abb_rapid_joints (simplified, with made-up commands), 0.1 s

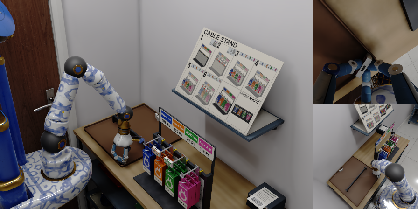R joints -18 23 -33 130 10 39 138, 353 -82 32, -17 -7 -98, -92 -34 19, 8, tips 0 -16 145, 8 6 143, -8 6 143. Torso joints 478. Base. Camera -404 -1342 1290, 51 67 -54, 79 -61 0
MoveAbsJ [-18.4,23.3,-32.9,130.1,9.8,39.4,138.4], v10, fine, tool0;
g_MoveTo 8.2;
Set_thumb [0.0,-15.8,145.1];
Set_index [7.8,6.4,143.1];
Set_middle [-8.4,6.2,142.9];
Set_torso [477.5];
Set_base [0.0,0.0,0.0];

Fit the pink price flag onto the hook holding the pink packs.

MoveAbsJ [-20.5,19.6,-35.0,129.2,7.0,43.5,140.4], v150, fine, tool0;
g_MoveTo 0.5;
Set_thumb [0.0,-9.8,142.5];
Set_index [6.8,1.8,142.0];
Set_middle [-6.6,2.6,141.8];
